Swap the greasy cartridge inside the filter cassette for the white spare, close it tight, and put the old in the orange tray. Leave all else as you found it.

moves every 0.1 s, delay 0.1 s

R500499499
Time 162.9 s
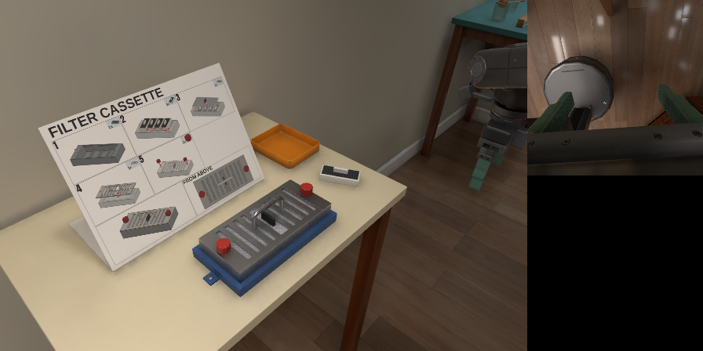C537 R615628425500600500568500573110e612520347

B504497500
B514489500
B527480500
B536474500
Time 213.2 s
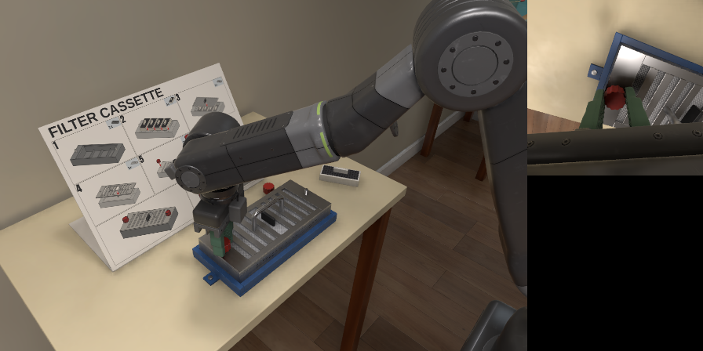C537 R482644391500600500524500597026e551535356

R501499500500442500500
R501499500500442500500
R501499500500441500500
R501499500500441500500
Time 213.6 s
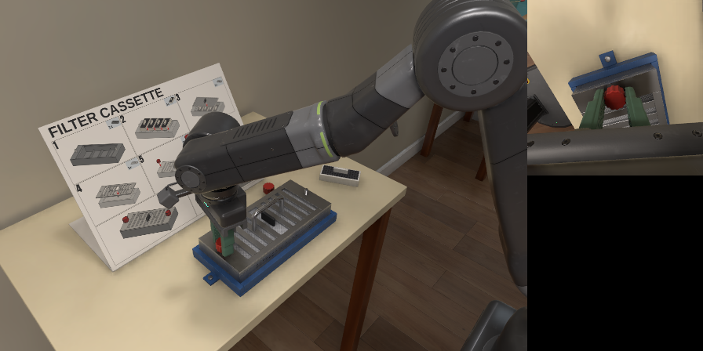C537 R482643391500600500439500579026e551535356

R502499500500442500500
R502499499500442500500
R501499499500442500500
R501498500500442500500
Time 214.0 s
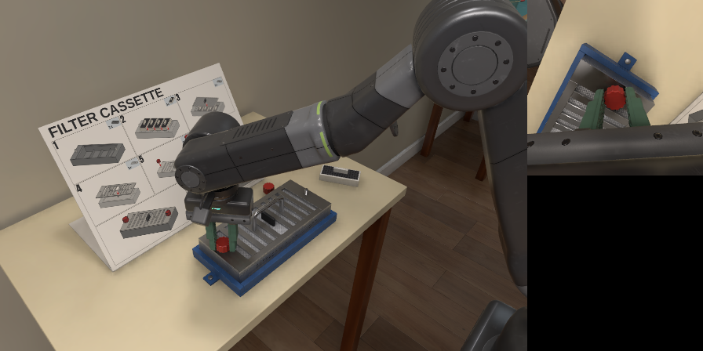C537 R482643391500600500400500502026e552535356

R501498500500445500500
R501497500500456501500
R501498500500470501500
R502498500500484500500
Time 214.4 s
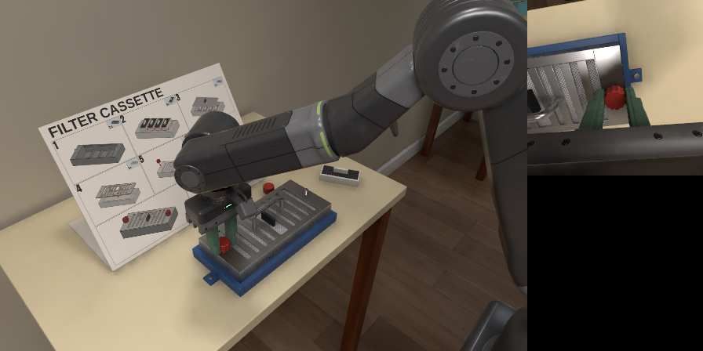C537 R482643391500600500425500434026e552535355

hold
R501499500
hold
R501497500500501500500
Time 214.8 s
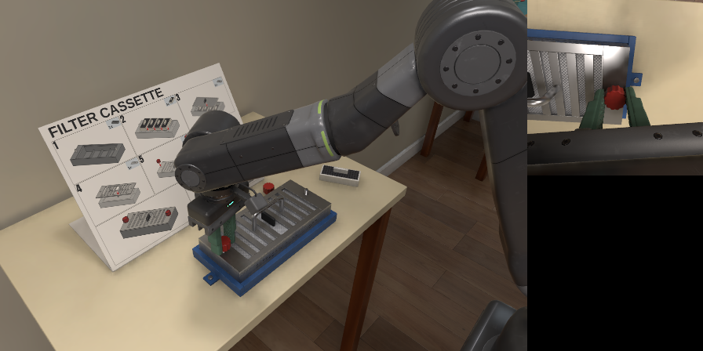C537 R482643391500600500440500420026e552534355

R500487501500505500500
R499478503500512500500
R497482506500528500500
R494491510500544500500
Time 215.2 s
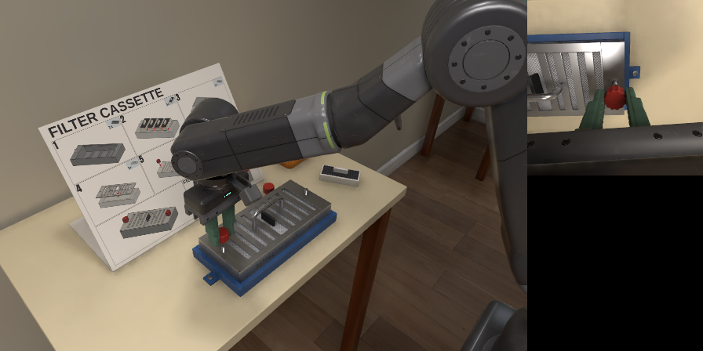C537 R481638391500600500433500426026e553533355

R492498512500551500500
R492501512500551500500
R493503511500551500500
R493504511500552500500
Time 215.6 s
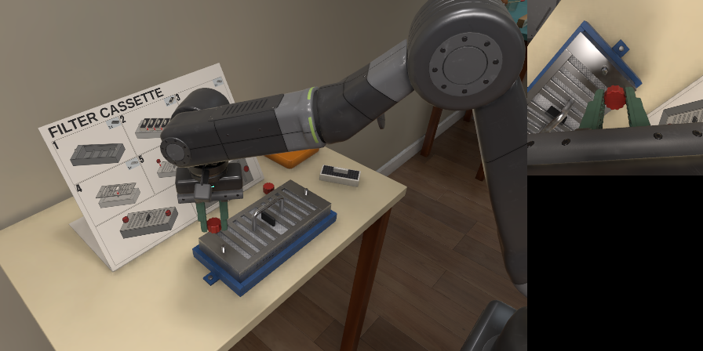C537 R478636396501600500401501489026e551536358

R492503512501552501500
R492503512501551500500
R493503512500551500500
R493504512500552500500
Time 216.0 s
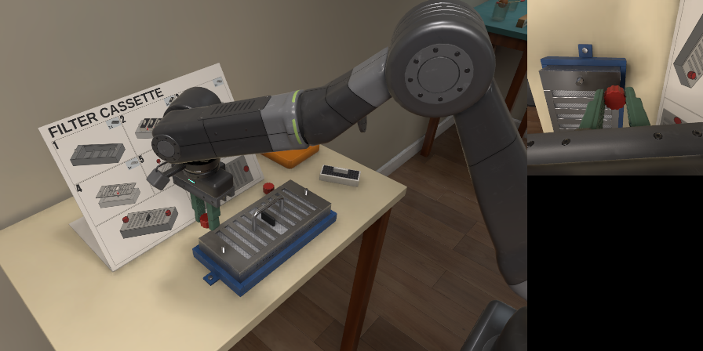C537 R473638402501600500429500571026e547539361

R492504511500552501500
R492505511500551501500
R493507512500551500500
R493511512500551500500
